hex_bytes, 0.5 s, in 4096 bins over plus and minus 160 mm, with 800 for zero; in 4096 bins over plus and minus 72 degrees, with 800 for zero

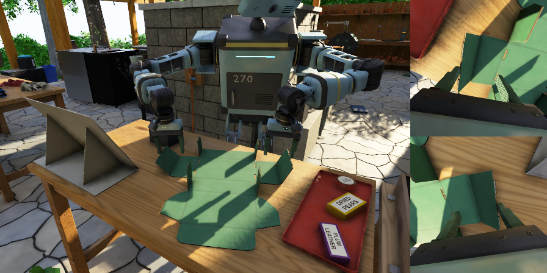R -138 444 847, 9 100 -2, -99 9 14, 81. L 262 428 788, -8 100 1, -99 -8 15, 82. Base. Camera 511, 0 42 91, 100 1 0

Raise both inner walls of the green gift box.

7FF85690B8B57FA80445A7F75A19D679B7FD7F945E8017FB7FF
